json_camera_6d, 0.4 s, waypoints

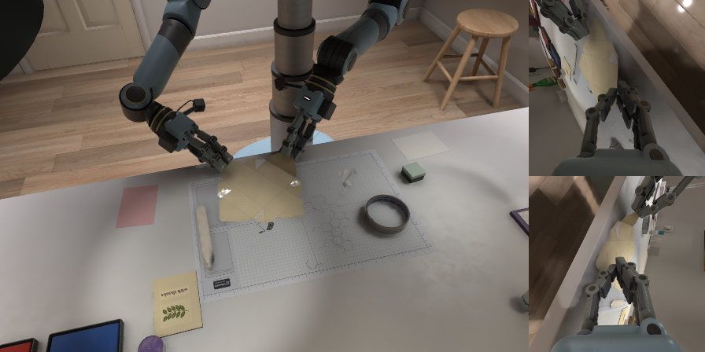R -86 -25 790, 81 58 1, 35 -48 -80, 0. L 50 -49 799, -45 88 14, 48 11 87, 0. Camera 580, -4 -68 -73
{"right": {"position": [-0.086, -0.025, 0.790], "rotation": [0.461, -0.657, 0.596, 0.351, -0.482, -0.803], "gripper": 0.000}, "left": {"position": [0.050, -0.049, 0.799], "rotation": [-0.755, -0.454, 0.473, 0.481, 0.107, 0.870], "gripper": 0.000}}

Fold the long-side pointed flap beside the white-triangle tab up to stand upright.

{"right": {"position": [-0.077, -0.026, 0.795], "rotation": [0.411, -0.674, 0.614, 0.361, -0.498, -0.788], "gripper": 0.000}, "left": {"position": [0.050, -0.049, 0.799], "rotation": [-0.755, -0.454, 0.473, 0.480, 0.107, 0.870], "gripper": 0.000}}
